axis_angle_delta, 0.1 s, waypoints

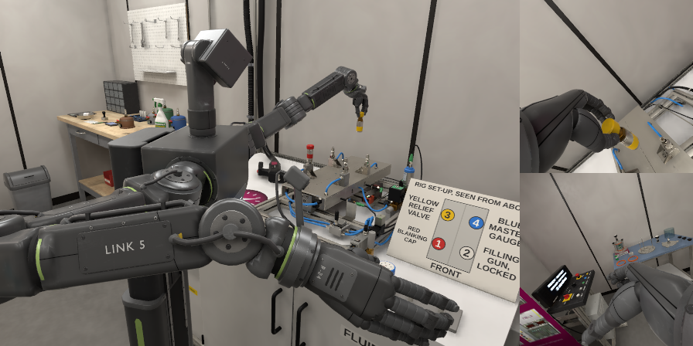R 454 -409 404, 67 61 -43, 67 -74 0, 81, tips 13 -10 103, 18 89 104, 3 90 105, -11 90 102, -24 88 86. L 449 786 396, 10 14 -99, -52 -83 -17, 20, tips 13 -21 104, 21 -52 106, 5 -54 105, -8 -36 47, -18 -35 43. Base. Camera 370 -769 650, -21 92 -33, 97 23 0

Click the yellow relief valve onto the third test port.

right position: 0.0 0.0 0.0; rotation: -0.40 -0.34 0.85 0.4; thumb: 0.0 0.0 0.0; index: 0.0 0.0 0.0; middle: 0.0 0.0 0.0; ring: 0.0 0.0 0.0; little: 0.0 0.0 0.0
left position: -8.8 7.0 -4.0; rotation: 0.05 0.02 1.00 11.4; gripper: 0.5; thumb: 0.2 -1.9 -0.6; index: -0.2 1.0 -0.3; middle: 0.0 0.9 -0.3; ring: 0.0 0.0 0.0; little: 0.1 0.1 0.2
base: 0.0 -0.1 -0.1
